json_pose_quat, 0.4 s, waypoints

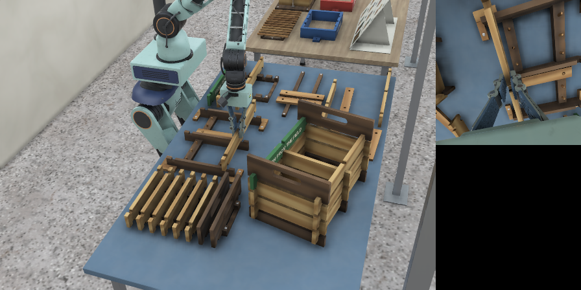R 393 -289 895, 0 -1 -100, -100 -2 0, 11. Base. Camera 898 -1630 1944, -32 73 -61, 93 35 -7
{"arm": {"position": [0.393, -0.289, 0.895], "rotation": [0.005, 0.713, -0.701, 0.005], "gripper": 0.011}, "base": [0.000, 0.000, 0.000]}

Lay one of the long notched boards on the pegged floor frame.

{"arm": {"position": [0.399, -0.288, 0.889], "rotation": [0.005, 0.710, -0.704, 0.009], "gripper": 0.000}}
